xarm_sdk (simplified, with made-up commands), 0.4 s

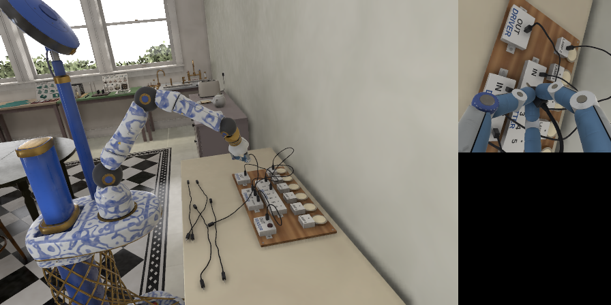R 636 124 205, 33 50 -80, 94 -16 29, 5, tips 0 -8 145, 11 3 146, -12 3 145. Base. Camera 417 -1109 750, 11 92 -38, 98 -15 -9
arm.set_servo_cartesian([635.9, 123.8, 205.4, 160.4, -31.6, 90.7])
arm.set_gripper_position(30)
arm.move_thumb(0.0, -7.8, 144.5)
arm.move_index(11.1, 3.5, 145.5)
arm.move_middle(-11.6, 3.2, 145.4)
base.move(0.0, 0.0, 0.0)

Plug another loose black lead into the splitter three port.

arm.set_servo_cartesian([687.3, 44.9, 218.9, 145.5, -13.3, 121.2])
arm.set_gripper_position(0)
arm.move_thumb(0.0, -6.8, 143.5)
arm.move_index(-4.7, 0.2, 136.7)
arm.move_middle(5.4, 1.2, 136.4)
base.move(0.0, 0.1, 0.0)
